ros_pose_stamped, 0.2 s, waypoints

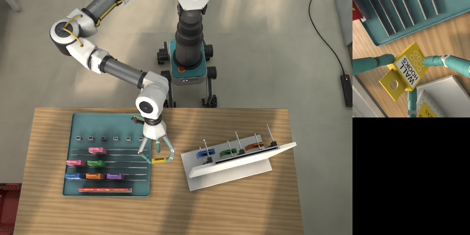R 723 -218 105, 48 0 -88, -43 87 -24, 54, tips 0 -36 199, 24 14 198, -30 20 200. Base. Camera 890 -165 1139, -30 3 -95, 10 100 0
pose: {position: {x: 0.7229, y: -0.2178, z: 0.1046}, orientation: {x: -0.246, y: 0.938, z: -0.065, w: 0.237}}
gripper: {position: 0.0542}
thumb: {thumb_x: 0.0000, thumb_y: -0.0363, thumb_z: 0.1989}
index: {index_x: 0.0241, index_y: 0.0139, index_z: 0.1981}
middle: {middle_x: -0.0305, middle_y: 0.0200, middle_z: 0.1995}
base: {forward: 0.0000, left: 0.0000, turn_left: 0.000}

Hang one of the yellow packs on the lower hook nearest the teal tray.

pose: {position: {x: 0.6874, y: -0.1490, z: 0.1112}, orientation: {x: -0.275, y: 0.930, z: -0.057, w: 0.238}}
gripper: {position: 0.0392}
thumb: {thumb_x: 0.0000, thumb_y: -0.0301, thumb_z: 0.1980}
index: {index_x: 0.0233, index_y: 0.0133, index_z: 0.1978}
middle: {middle_x: -0.0243, middle_y: 0.0113, middle_z: 0.1981}
base: {forward: 0.0002, left: -0.0001, turn_left: 0.000}
